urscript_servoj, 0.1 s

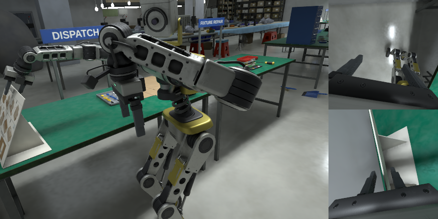R joints 98 37 -93 59 70 -70 105, 681 -337 246, 53 -21 -82, -84 -24 -48, 40. L joints 122 79 -94 114 111 -115 39, 320 361 303, -7 -2 -100, -1 -100 2, 110. Torso joints 382. Base. Camera 462 856 552, -39 -83 -40, -89 45 -4
servoj([1.7154, 0.6372, -1.6253, 1.0223, 1.2265, -1.2277, 1.8252]) # right
rq_move(163) # right
servoj([2.1304, 1.3836, -1.6385, 1.9834, 1.9377, -2.0118, 0.6735]) # left
rq_move(0) # left
set_torso([0.382])
set_base([0.000, 0.000, 0.0000])

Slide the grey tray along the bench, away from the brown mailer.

servoj([1.7685, 0.6809, -1.6064, 1.1306, 1.2264, -1.3087, 1.8641]) # right
